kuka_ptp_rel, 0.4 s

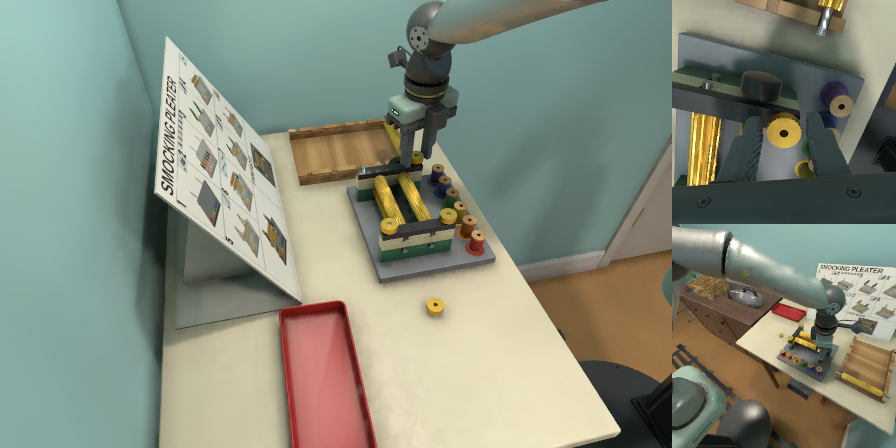R joints 20 38 -29 90 21 57 17, 476 -359 101, 0 0 -100, -95 -32 0, 35. Torso joints 458. Camera 761 275 612, -15 -69 -71, -98 22 -1

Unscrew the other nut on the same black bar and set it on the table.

PTP_REL {A1 -7.39, A2 3.50, A3 -11.85, A4 -0.08, A5 9.13, A6 2.79, A7 45.18}
